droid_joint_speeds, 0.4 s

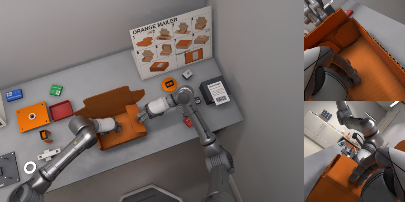R joints 19 28 -3 97 96 -88 -65, 551 -183 870, 0 51 -86, 0 86 51, 49, tips 13 18 135, 25 82 135, 7 84 135, -11 43 71. L joints 44 30 -59 97 70 -58 -29, 567 -3 799, 0 0 -100, 0 100 0, 30, tips 15 -27 134, 26 -74 136, 7 -74 135, -11 -44 71. Torso joints 769. Base. Camera 241 -99 2099, 30 -11 -95, -34 -94 0

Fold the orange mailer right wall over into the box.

[0.08, -0.02, -0.33, 0.22, -0.47, 0.09, 0.32, 0.63, 0.002, 0.018, 0.000, 0.000, -0.015, -0.001, 0.000, -0.014, -0.001, 0.000, 0.000, 0.000, 0.00, 0.00, 0.00, 0.00, 0.00, 0.00, 0.00, 0.72, 0.000, 0.000, 0.000, 0.000, 0.000, 0.000, 0.000, 0.000, 0.000, 0.000, 0.000, 0.000, 0.000, 0.000, 0.000, 0.000]
